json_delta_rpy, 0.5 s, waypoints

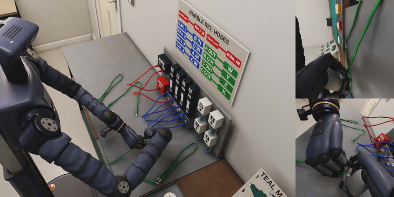R 498 -161 55, -15 3 -99, 17 99 0, 0, tips 18 36 106, 19 56 108, 6 45 63, -10 43 56, -22 42 51. L 476 -159 66, 78 -14 -61, 17 99 0, 0, tips 16 -37 124, 17 -56 125, 7 -45 63, -10 -42 56, -22 -42 51. Base. Camera 170 -858 1157, 30 64 -71, 90 -43 0

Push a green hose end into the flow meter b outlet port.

{"right": {"position": {"x": 0.1, "y": 0.1, "z": -0.2}, "grip": 0.05, "thumb": {"thumb_x": 0.1, "thumb_y": -4.5, "thumb_z": 0.8}, "index": {"index_x": 0.0, "index_y": 3.8, "index_z": -0.5}, "middle": {"middle_x": 0.0, "middle_y": 0.0, "middle_z": -0.1}, "ring": {"ring_x": -0.1, "ring_y": 0.2, "ring_z": -0.1}, "little": {"little_x": 0.6, "little_y": -0.8, "little_z": 0.6}}, "left": {"position": {"x": -0.7, "y": 0.4, "z": -0.2}, "thumb": {"thumb_x": 3.0, "thumb_y": -27.9, "thumb_z": -12.9}, "index": {"index_x": 5.0, "index_y": 27.6, "index_z": -13.8}, "middle": {"middle_x": -0.1, "middle_y": -0.2, "middle_z": 0.2}, "ring": {"ring_x": 0.0, "ring_y": -1.0, "ring_z": 0.0}, "little": {"little_x": 0.8, "little_y": 0.8, "little_z": 0.8}}}
